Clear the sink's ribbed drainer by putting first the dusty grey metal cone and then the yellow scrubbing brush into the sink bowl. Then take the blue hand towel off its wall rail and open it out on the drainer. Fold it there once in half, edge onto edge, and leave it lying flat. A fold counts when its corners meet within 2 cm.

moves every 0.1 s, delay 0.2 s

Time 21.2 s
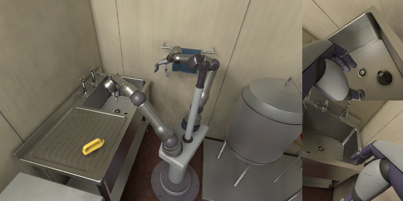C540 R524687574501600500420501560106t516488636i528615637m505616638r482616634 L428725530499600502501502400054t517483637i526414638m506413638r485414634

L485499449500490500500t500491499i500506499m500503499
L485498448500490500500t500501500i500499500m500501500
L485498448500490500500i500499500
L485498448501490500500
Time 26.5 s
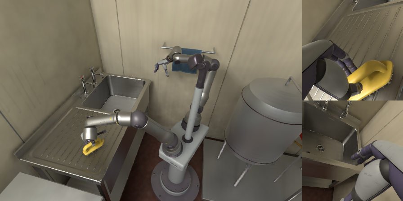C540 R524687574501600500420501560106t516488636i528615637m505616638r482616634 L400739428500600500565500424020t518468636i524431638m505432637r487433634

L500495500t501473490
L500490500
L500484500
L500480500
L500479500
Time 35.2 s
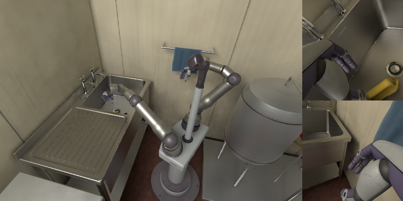C540 R580708580467591475453507588044t517521637i525581638m506581638r485582634 L403755564502600501574500432054t517484637i526413638m506413638r485413634

R520514489491515505500i500501500 L512463472502499494500
R515511491492515506500 L511470465502500492500
R511509494492515507500 L509475459503500490500
R508507498493515507500 L507480454503499490500
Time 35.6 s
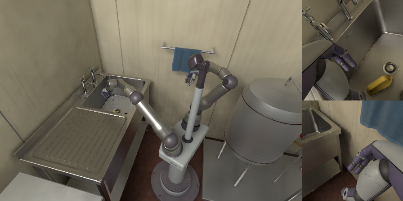C540 R588714575453584473473516595042t517522637i525580638m506580638r486581634 L409739552510599505574496433059t517487637i526411638m506411638r485410634

R507505503493515508500 L506485450503498489500
R506502507495514509500 L506488448503498489500
R506500511496515510500 L505491447504499489500
R508499515498515511500 L506492446505499490500
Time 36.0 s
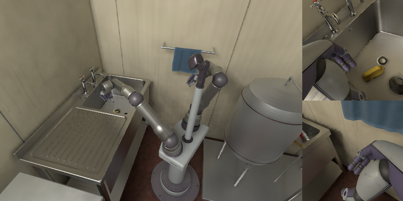C540 R590715576437574478492523597042t517522637i525581638m506580638r486581634 L412732532525596511574488434059t517487637i526411638m506411638r485410634

R509498519499514511500 L507494446506498490500
R513495523501514511500 L509495446506497490500
R517494525503515511500 L509496446507497491500
R523493527504515510500 L511496446508496492500
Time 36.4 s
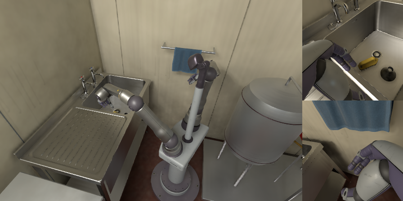C540 R594713585422562492510524597042t517522637i525581638m505580638r486581634 L417728509538590520574484435059t517487637i526411638m505411638r485410634

R527492528506514509500 L511495445509495493500
R532492527508514508500 L512496446510494493500
R536491525509515508500 L513497446511493494500
R540490523510514507500 L513497446511492496500
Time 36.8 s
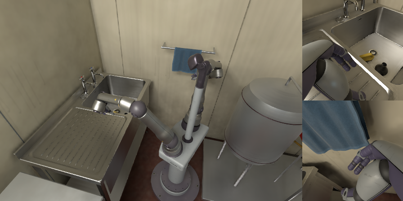C540 R607709599415549519530517594042t517522637i525581638m505580638r486581634 L423726483545580538578485439059t517487637i526411638m505411638r485410634

R543490520511514505500 L512498446511490498500
R542491516510513503500 L511500447510488499500
R539492512509511503500 L510502448509488499500
R531494509508509502500 L509504451508487500500
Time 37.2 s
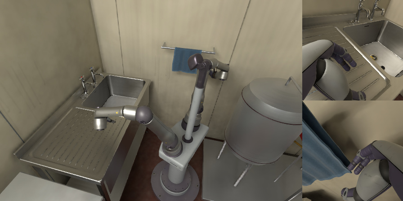C540 R626704608418539542547505588042t517522637i525581638m505580638r486581634 L428725461539571558587493450059t517487637i526411638m506411638r485410634

R522495506506506501500 L508505455507487501500
R511498504503503501500 L506505462505489501500
R504500501 L504505468503490501500
L503505475502492500500
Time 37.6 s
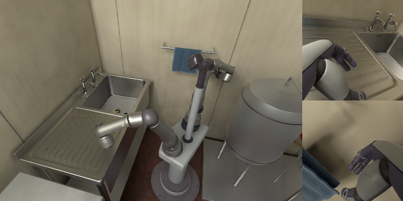C540 R634702611421534551554500584042t517522637i525581638m506580638r486581634 L430726443525566571594499467059t517487637i526411638m505411638r485410634

R499500500 L502504481502494500500
L501502490501497500500
hold
R500500500
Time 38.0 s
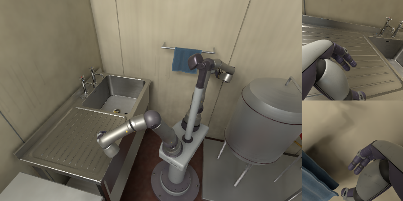C540 R634702611421534551554500584042t517522637i525581638m505580638r486581634 L431727437520564574597500474059t517487637i526411638m506411638r485410634

hold
R499501500
R495503502
R489506504
R483509506
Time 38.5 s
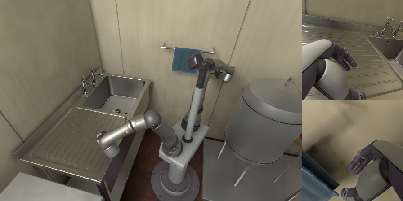C540 R632703611421534551554500584042t517522637i525581638m506580638r486581634 L431727437520564574597500474059t517487637i526411638m505411638r485410634

R479512508
R476512508
R474510508
R474507508
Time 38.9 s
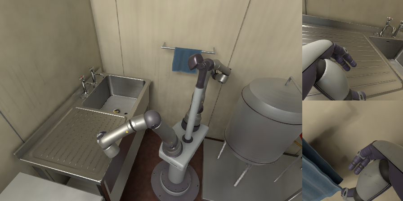C540 R624708614421534551554500584042t517522637i525581638m505580638r486581634 L431727437520564574597500474059t517487637i526411638m505411638r485410634

R477504507
R479501505
R482500504
R486500504
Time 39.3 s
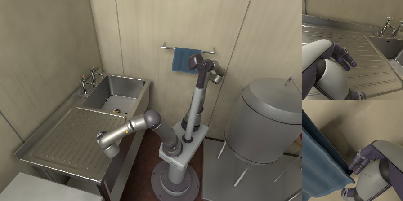C540 R613710618421534551554500584042t517522637i525581638m505580638r486581634 L431727437520564574597500474059t517487637i526411638m506411638r485410634

R490500503
R495500501
hold
hold
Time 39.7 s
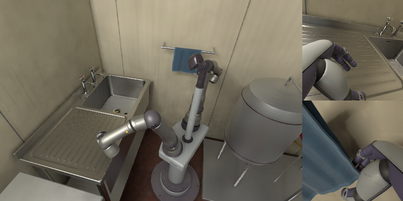C540 R609710619421534551554500584042t517522637i525581638m505580638r486581634 L431727437520564574597500474059t517487637i526411638m505411638r485410634

Rt500503500i500497500m500497500r500497500
Rt500505500i499494500m500495500r500494500
Rt500505500m500495500
Rt500505500i499494500m500495500r501494500
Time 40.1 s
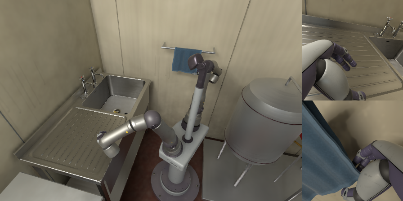C540 R609710619421534551554500584037t517524637i525578638m506578638r486579634 L431727437520564574597500474059t517487637i526411638m506411638r485410634

Rt500504500i499494500m500495500r501494500
Rt500504500i499494500m500495500r501494500
Rt500505500i499494500m500495500r501494500
Rt500505500i499494500m500495500r501494500
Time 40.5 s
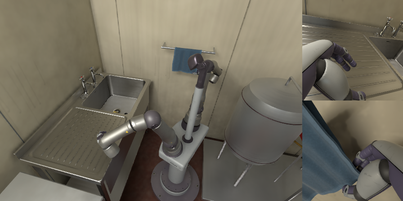C540 R609710619421534551554500584025t517529637i524570638m506572638r486571634 L431727437520564574597500474059t517487637i526411638m505411638r485410634

Rt500505500i499494500m500495500r501494500
Rt500505500i499494500m500495500r501494500
Rt500505500i499494500m500495500r501494500
Rt500505500i499494500m500495500r501494500
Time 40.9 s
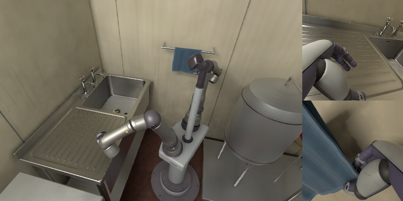C540 R609710619421534551554500584011t517536637i523562638m505565638r487563634 L431727437520564574597500474059t517487637i526411638m505411638r485410634

Rt500505500i499493500m500495500r501494500
Rt499505500i499493499m500495500r501494500
Rt499506500m500495500r500495500
Rt500507500m500495500
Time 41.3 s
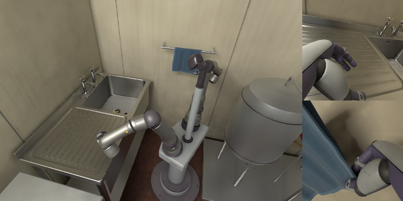C540 R609710619421534551554500584002t517540637i523557639m505559638r488556634 L431727437520564574597500474059t517487637i526411638m505411638r485410634

Rt500503499i500497499m500495500
Rt501510497i499493498m500498499
Rt502522492i499486495m500494497
Rt503532487i498481492m500492495
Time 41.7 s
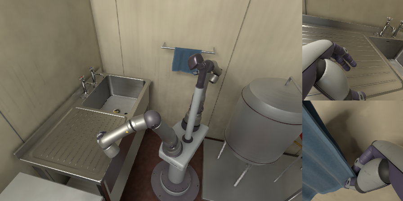C540 R609710619421534551554500584000t516540638i523556638m506555639r488553634 L431727437520564574597500474059t517487637i526411638m505411638r485410634

Rt504535485i498480491m500491495
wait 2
R499507496500501497500
R500515492499502494500
R503523491498501490500
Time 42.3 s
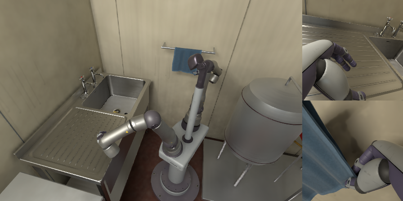C540 R609711618422536551554499584000t516542638i523556638m506555638r488553634 L431727437520564574597500474059t517487637i526411638m506411638r485410634

R506530494497501487500
R511533502496500485500
R515534510494498484500
R517534516492497484500
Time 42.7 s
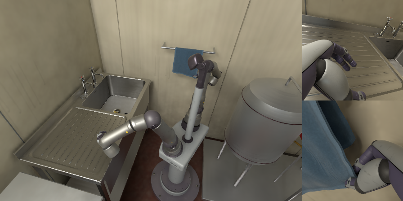C540 R611722616429548551555494583000t516542638i523556638m505555638r488553634 L431727437520564574597500474059t517487637i526411638m505411638r485410634

R518535519490497484500
R517536517489496485500
R516536513488495487500
R514535506487495488500
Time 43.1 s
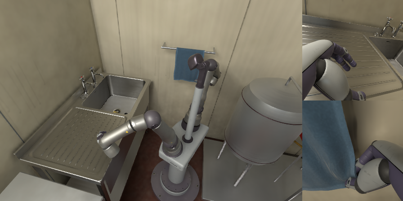C540 R619738622440570540549492587000t516542638i523556638m506555638r488553634 L431727437520564574597500474059t517487637i526411638m505411638r485410634

R511534499486495487500
R508530493487495487500
R505526491488493487500
R500519490490491488500
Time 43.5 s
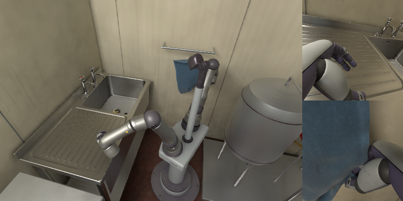C540 R625754623452586520541502591000t516542638i523556638m506555638r488553634 L431727437520564574597500474059t517487637i526411638m506411638r485410634

R495512490492489489500
R489502492495487490500
R482495495497485491500
R474487497499483493500
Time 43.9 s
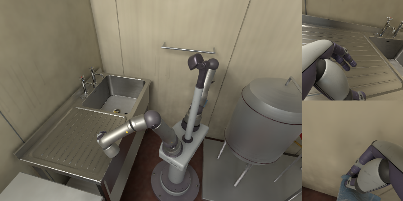C540 R625761618466594502528509596000t516542638i523556638m506555638r488553634 L431727437520564574597500474059t517487637i526411638m506411638r485410634

R468481499501482495500
R463476498502482497500
R461473497503482498500
R459470494503482498500
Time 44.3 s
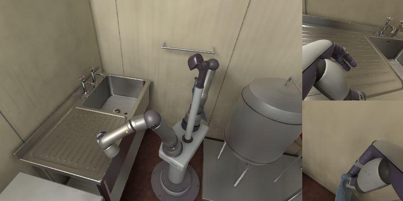C540 R613755616476597494504507600000t516542638i523556638m506555638r488553634 L431727437520564574597500474059t517487637i526411638m506411638r485410634

R458469492504482498500
R457467490504482498500
R457466489505483498500
R458465487506483497500
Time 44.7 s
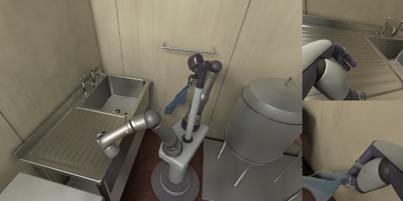C540 R593740613482598493473502596000t516543638i523556638m506555638r488553634 L431727437520564574597500474059t517487637i526411638m506411638r485410634

R459463485507484497500
R461462485508485497500
R461461485509486497500
R462461486510488498500
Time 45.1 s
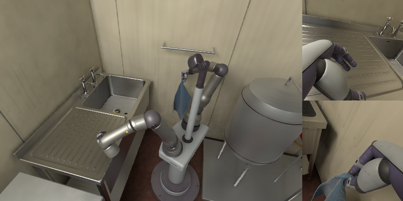C540 R578726608488599499453495588000t516543638i523556638m505555638r488553634 L431727437520564574597500474059t517487637i526411638m505411638r485410634

R463461487511489499500
R463460488511490499500
R464461488511492500500
R464460488512493501500
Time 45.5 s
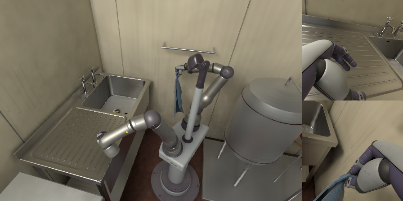C540 R562709603492599514438484577000t516543638i523556638m505555638r488553634 L431727437520564574597500474059t517487637i526411638m506411638r485410634

R463460487512493502500
R464462487511494503500
R465462485510494503500
R465463483510495504500
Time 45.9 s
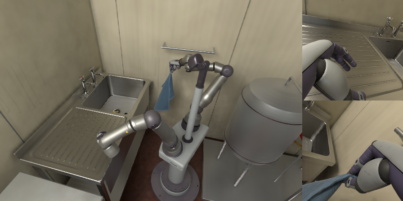C540 R546691598488595530431470566000t516543638i523556638m506555638r488553634 L431727437520564574597500474059t517487637i526411638m505411638r485410634

R465463482510495505500
R465463480509495505500
R466464478508496505500
R466465476507496506500
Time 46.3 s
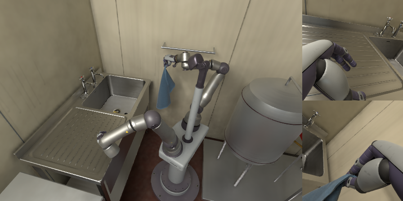C540 R530675591480588543428457555000t516543638i523556638m505555638r488553634 L431727437520564574597500474059t517487637i526411638m506411638r485410634

R467466475507495507500
R467466473506495507500
R468468472505495507500
R468469471505495507500
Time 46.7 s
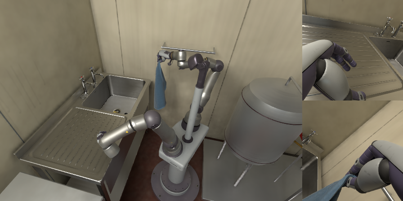C540 R515659581470581551430445545000t516543638i523556638m505555638r488553634 L431727437520564574597500474059t517487637i526411638m506411638r485410634

R469469470504495508500
R469470469503495508500
R468471468502495508500
R467472467502494508500
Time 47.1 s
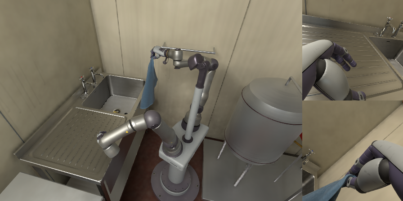C540 R500645568458574553433435537000t516543638i523556638m505555638r488553634 L431727437520564574597500474059t517487637i526411638m505411638r485410634

R467474468502493508500
R466476467501493507500
R465477467500493507500
R465480467499492507500
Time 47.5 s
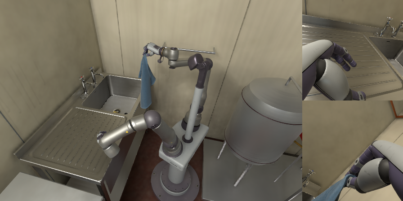C540 R485633553446567551438427529000t516543638i523556639m505555638r488553634 L431727437520564574597500474059t517487637i526411638m506411638r485410634

R463483466499491507500
R462486465498491507500
R462489465498491507500
R462494464498490506500
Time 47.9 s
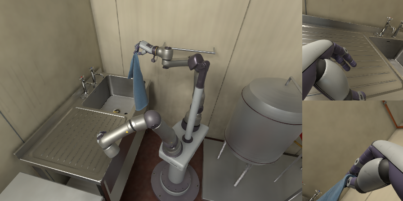C540 R469624538434562543442422524000t516543638i523556639m506555638r488553634 L431727437520564574597500474059t517487637i526411638m506411638r485410634

R463499464498490504500
R465504463497490503500
R466508462497490503500
R468511462498490502500
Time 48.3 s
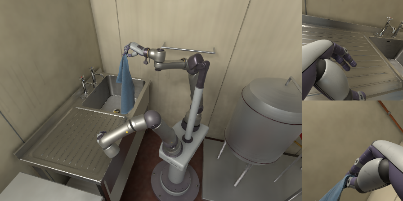C540 R452622522425559531444419519000t516543638i523556639m506555638r488553634 L431727437520564574597500474059t517487637i526411638m506411638r485410634

R471513464498491501500
R475514468499493501500
R479515472500495501500
R483513476500496501500
